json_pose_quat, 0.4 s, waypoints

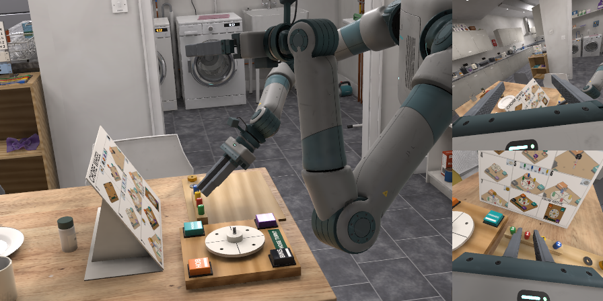R 660 -104 89, 71 30 -64, 39 -92 0, 30. L 572 205 539, 70 -70 -14, -71 -70 -11, 128. Base. Camera 484 1402 738, 7 -94 -33, -100 -5 -6
{"right": {"position": [0.660, -0.104, 0.089], "rotation": [0.086, -0.888, -0.179, -0.415], "gripper": 0.030}, "left": {"position": [0.572, 0.205, 0.539], "rotation": [0.216, 0.683, -0.325, 0.618], "gripper": 0.128}, "base": [0.000, 0.000, 0.000]}

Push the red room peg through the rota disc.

{"right": {"position": [0.674, -0.099, 0.061], "rotation": [0.086, -0.888, -0.176, -0.417]}, "left": {"position": [0.573, 0.206, 0.539]}}
